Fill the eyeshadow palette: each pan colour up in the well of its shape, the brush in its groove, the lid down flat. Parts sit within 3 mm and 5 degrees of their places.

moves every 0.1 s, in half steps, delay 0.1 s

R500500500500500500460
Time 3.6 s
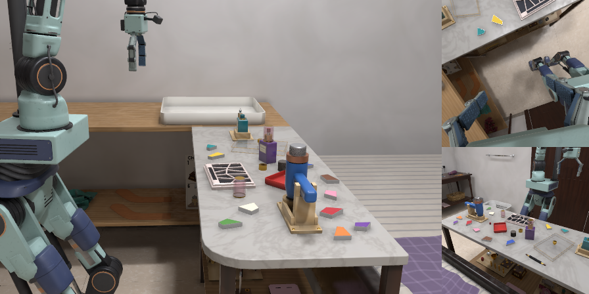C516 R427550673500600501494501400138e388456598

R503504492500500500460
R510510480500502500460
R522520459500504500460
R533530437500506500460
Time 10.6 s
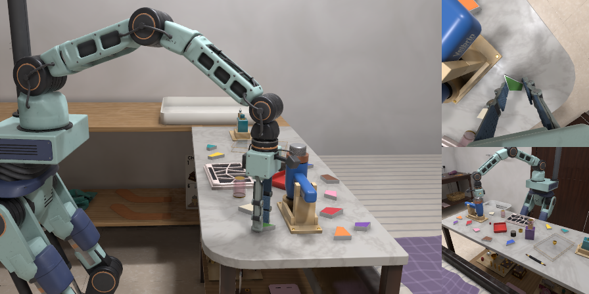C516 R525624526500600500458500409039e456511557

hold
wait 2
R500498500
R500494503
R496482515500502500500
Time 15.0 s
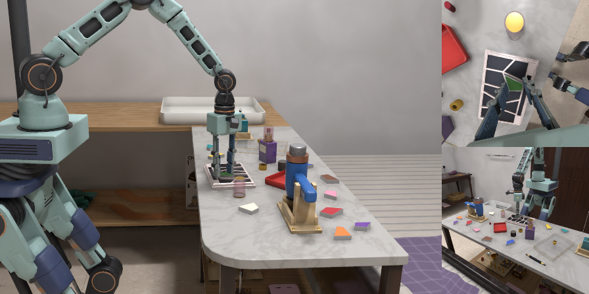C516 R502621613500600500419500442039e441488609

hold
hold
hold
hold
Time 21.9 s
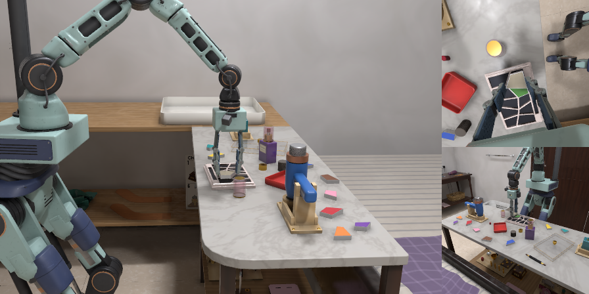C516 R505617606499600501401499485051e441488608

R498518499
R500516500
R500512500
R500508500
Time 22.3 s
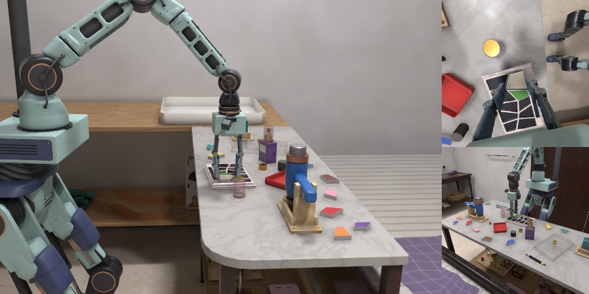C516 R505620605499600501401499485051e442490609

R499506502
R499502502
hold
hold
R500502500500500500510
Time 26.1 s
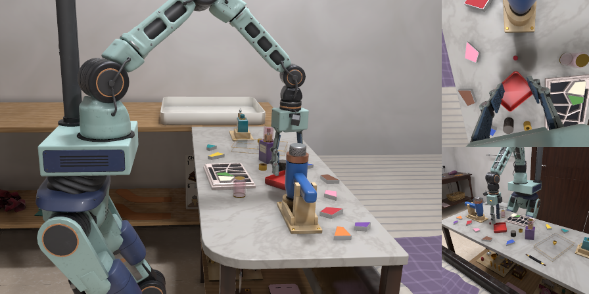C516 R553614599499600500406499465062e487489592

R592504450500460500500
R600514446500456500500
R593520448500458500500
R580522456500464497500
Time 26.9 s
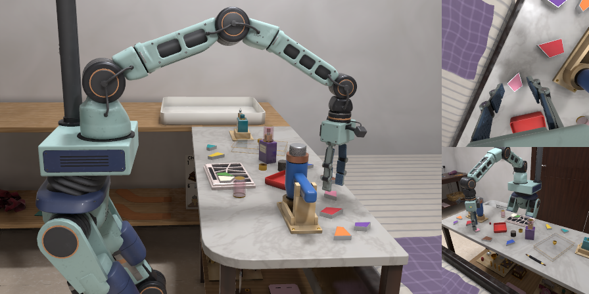C516 R584619582499600500433499425062e505511578

hold
hold
R503512502
R505524504
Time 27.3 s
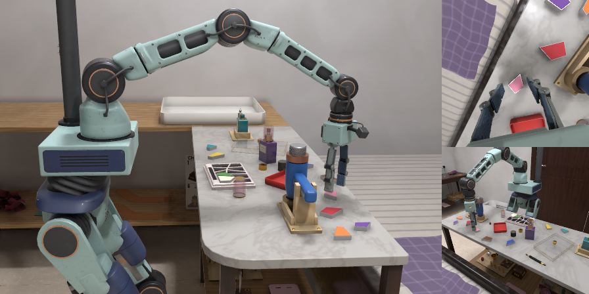C516 R584620582500600500434500425062e506512578

R503526502
R500516500
R500508500
hold
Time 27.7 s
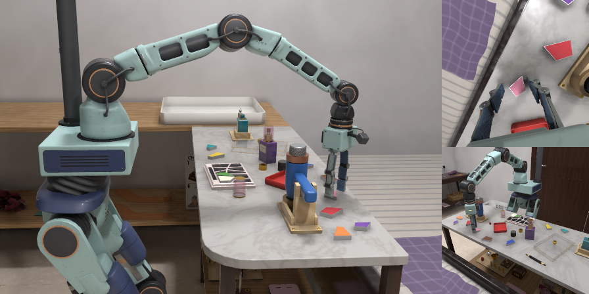C516 R585624582500600500434500425062e506514579

hold
hold
R500500500500500500468
hold
hold
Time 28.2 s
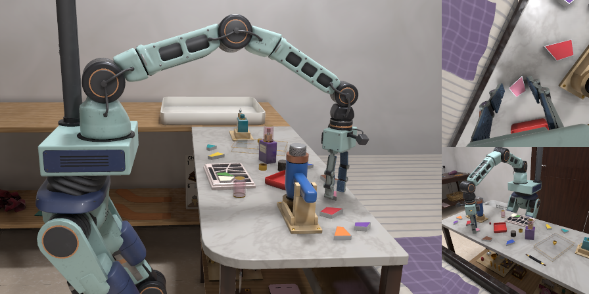C516 R585624582500600500434500425061e507515579

hold
hold
hold
hold
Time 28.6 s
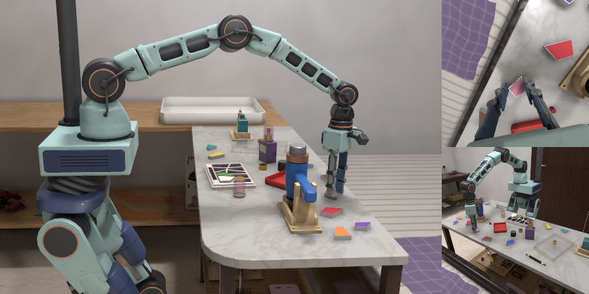C516 R585624582500600500434500425039e507515579

hold
R498498499
R496492502500502500500
R485482513500508500500
R469470527500514500500
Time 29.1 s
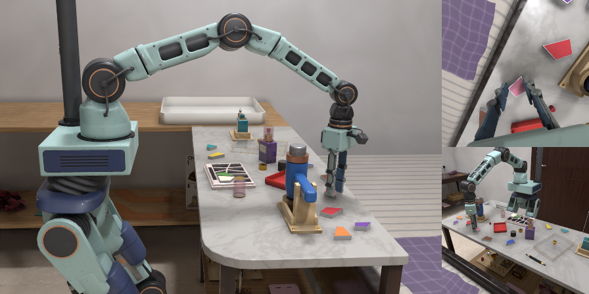C516 R583623583500600500432500427039e505512579

R446458544498522499500
R428450558500532500500
R411454573500540500500
R403464579500542503500
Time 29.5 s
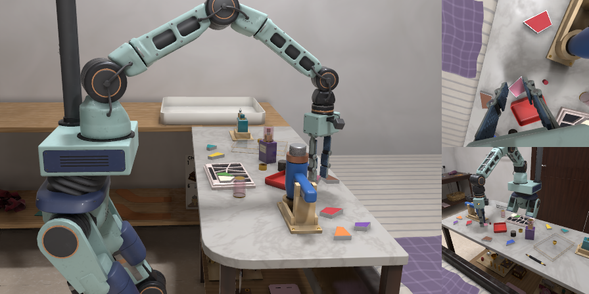C516 R568613596501600500417501445039e494495588

R398480583500544503500
R394490585500546503500
R393496586500546500500
R395498586502546501500
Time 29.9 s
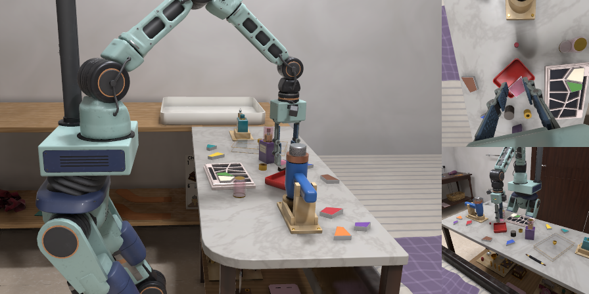C516 R544610614500600501403501476039e477484600

R397502584500546503500
R398508583500546503500
R410514574502542501500
R424516562502534501500
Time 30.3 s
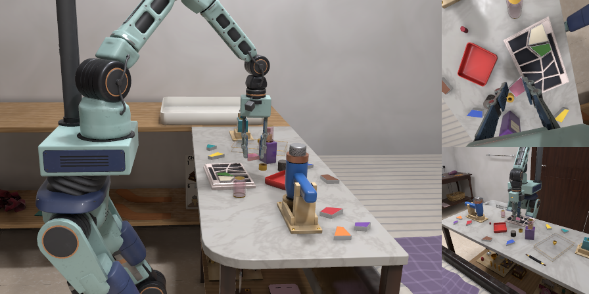C516 R522612632500600501401500511039e463480610

R446516544500524503500
R466514527499516502500
R485512513
R496510505
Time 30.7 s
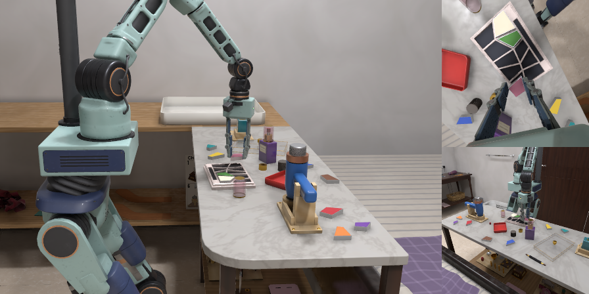C516 R513615639499600501403499524039e458481615

R500508500
R501506498
R501504498
R500504500
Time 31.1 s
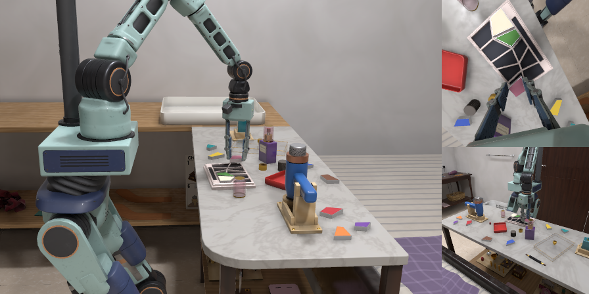C516 R513616639499600501403499523039e459482615

hold
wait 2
R500502497
R497506498500502500500
R497510498
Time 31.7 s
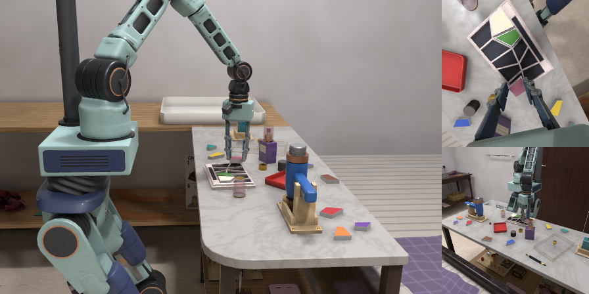C516 R513617639499600501403499524039e459482616

R497514498
R498514499500500503500
R500514500
R499512502500500500500
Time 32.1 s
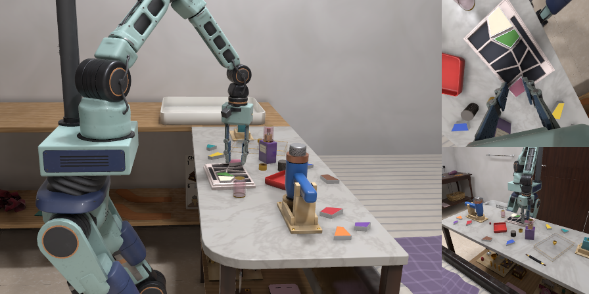C516 R513620639498600501403498524039e461484616

R499508502
R500504500
hold
hold
R500502500500500500510
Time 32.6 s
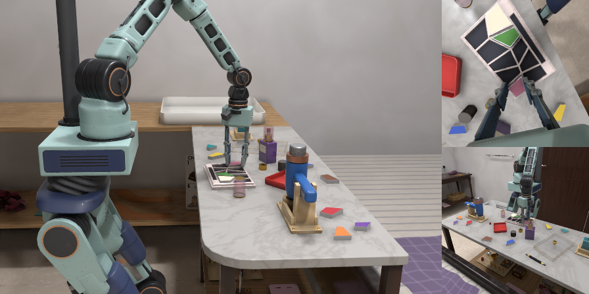C516 R513621639498600501403498524039e461485617

hold
hold
hold
R500496500
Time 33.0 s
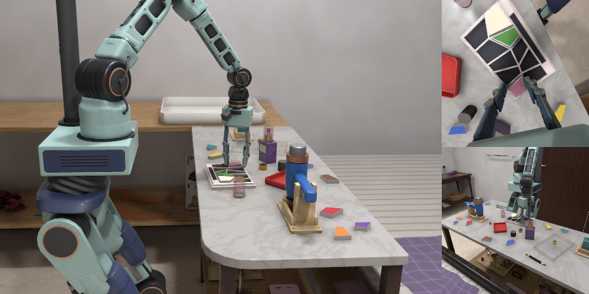C516 R513621639498600501403498524049e461485617

R500494500
R505486496500496500500
R513476490500490500500
R529468479500480500500
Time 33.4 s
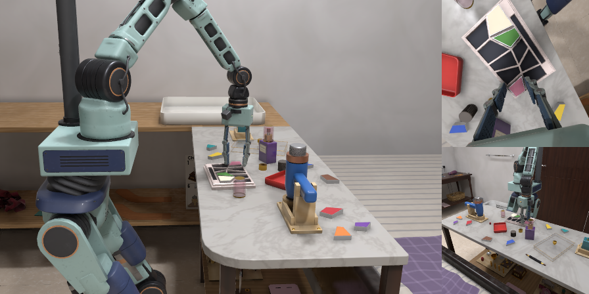C516 R514619638498600501402498522049e461483615

R548464464500466500500
R568468449500450500500
R584472434500436500500
R590482423502430501500
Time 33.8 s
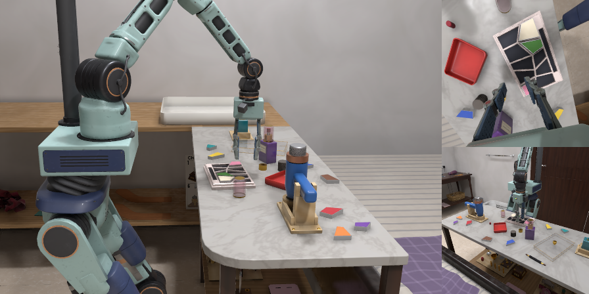C516 R526612629499600500400499491049e468481606

R595490414502424501500
R590496410500424500500
R585498409501424498500
R582498407501422498500
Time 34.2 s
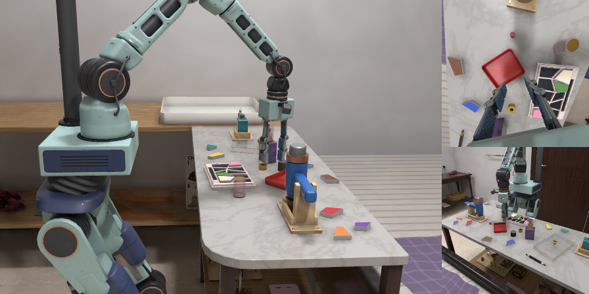C516 R546610610498600500421499438049e483484592

R581496401501422498500
R577498398501420498500
R572498394500420500500
R568498393500422500500
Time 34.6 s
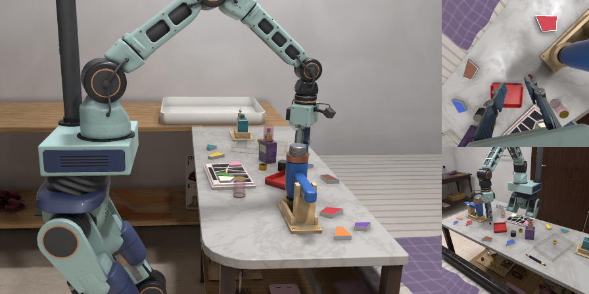C516 R564609588499600501471500404049e494490576

R562498394501422498500
R560500387501420498500
R553504389498424499500
R550514387498424499500
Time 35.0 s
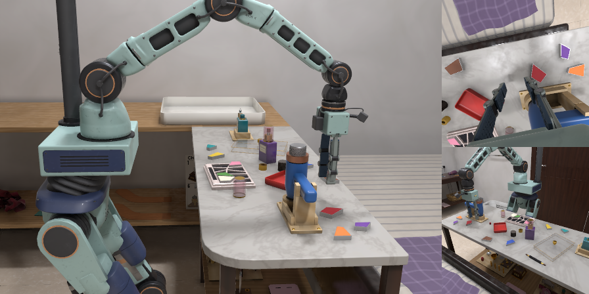C516 R578609563499600501530501404049e502499558

R544526390500428500500
R537536397500434500500
R530540409500442500500
R523536432500456497500
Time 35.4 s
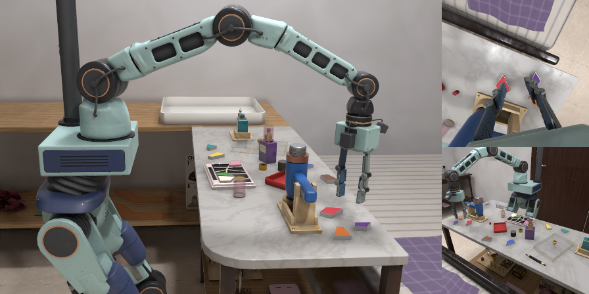C516 R587615540499600500574501432049e507514544

R516524457500472497500
R508512476498484499500
R502506491
hold
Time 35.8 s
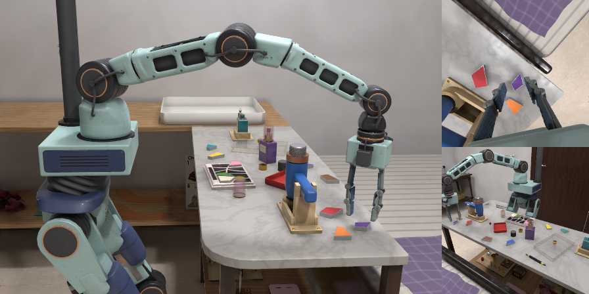C516 R590619531500600500585500448049e508519541

hold
hold
hold
R503512502
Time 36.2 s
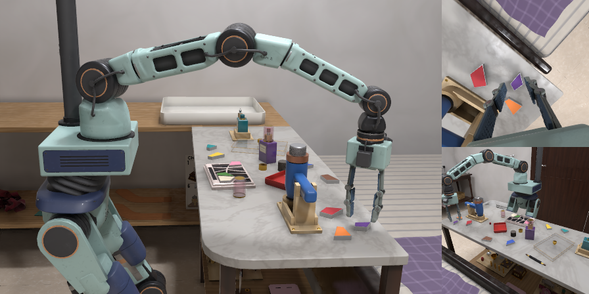C516 R590620531500600500585500448049e508519541

R506522502
R503524502
R500516500
R500508500
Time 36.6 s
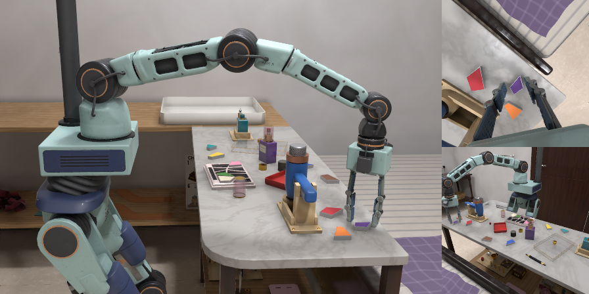C516 R590623531500600500585500448049e509522541

hold
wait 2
R500500500500500500474
hold
hold
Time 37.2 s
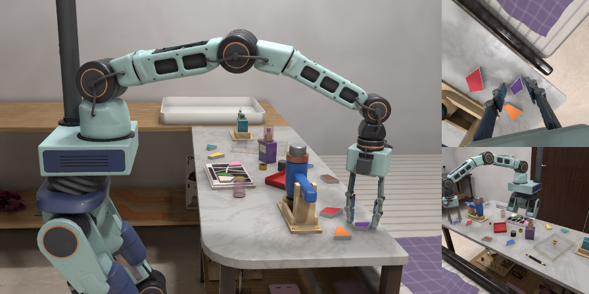C516 R590624531500600500585500447048e509523541

hold
hold
hold
hold
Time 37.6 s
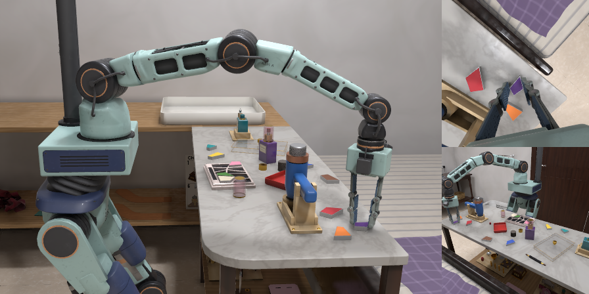C516 R590624531500600500585500447033e509523541

hold
R500498500
R498494503
R492482517500498500500
R483470535500496500500
R472454559500494500500
